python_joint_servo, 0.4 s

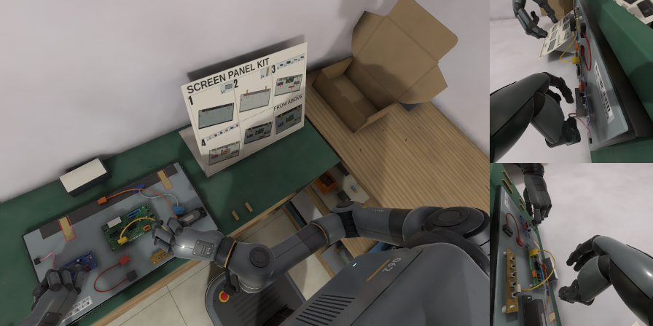R joints 19 12 -76 110 -49 -55 37, 409 189 111, 76 13 -63, 34 75 57, 42, tips 16 18 124, 26 76 124, 6 76 125, -13 41 66. L joints -30 44 27 110 119 -49 -129, 463 448 50, 86 3 -50, -19 94 -27, 14, tips 16 -26 107, 26 -68 109, 6 -44 68, -13 -42 60. Torso joints 617. Base. Camera 280 196 733, 27 -38 -89, -54 -82 18
right.servo_j([0.327, 0.212, -1.323, 1.919, -0.857, -0.955, 0.646])
right.gripper.move(0.042)
right.move_thumb(0.016, 0.018, 0.124)
right.move_index(0.026, 0.076, 0.124)
right.move_middle(0.006, 0.076, 0.125)
right.move_ring(-0.013, 0.041, 0.066)
left.servo_j([-0.522, 0.763, 0.468, 1.919, 2.080, -0.864, -2.254])
left.gripper.move(0.014)
left.move_thumb(0.016, -0.026, 0.107)
left.move_index(0.026, -0.068, 0.109)
left.move_middle(0.006, -0.044, 0.068)
left.move_ring(-0.013, -0.042, 0.060)
torso.move(0.617)
base.move(0.000, 0.000, 0.000)

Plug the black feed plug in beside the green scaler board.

right.gripper.move(0.041)
right.move_index(0.026, 0.076, 0.125)
left.servo_j([-0.712, 1.007, 0.458, 2.127, 1.943, -0.655, -1.778])
left.gripper.move(0.015)
left.move_thumb(0.017, -0.025, 0.108)
left.move_index(0.027, -0.068, 0.108)
left.move_middle(0.006, -0.044, 0.074)
left.move_ring(-0.013, -0.041, 0.066)
